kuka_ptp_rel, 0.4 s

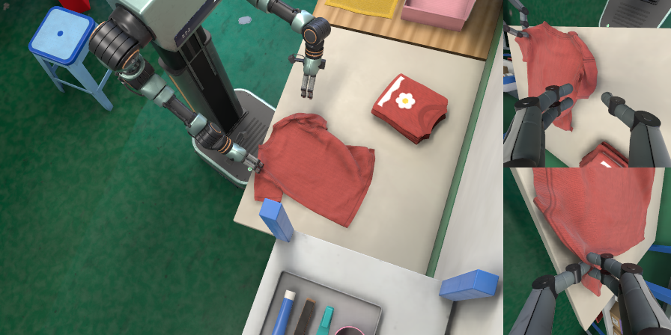R joints -27 -5 85 23 -17 -31, 352 -173 40, 66 14 -74, 74 9 67, 0, tips 0 -4 142, 12 7 144, -12 7 145. L joints -18 1 106 26 -80 -69, 350 146 142, 15 -41 -90, -36 82 -44, 41, tips 0 30 146, 12 -28 147, -12 -28 147. Torso joints 938. Base. Camera 873 -413 1695, -31 13 -94, 76 63 -16

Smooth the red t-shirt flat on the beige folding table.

L: PTP_REL {A1 3.38, A2 -2.73, A3 0.24, A4 -7.22, A5 -2.94, A6 -10.07}
L: GRIP(43.1)
L: SET_index({index_x 0.0, index_y -1.0, index_z 0.0})
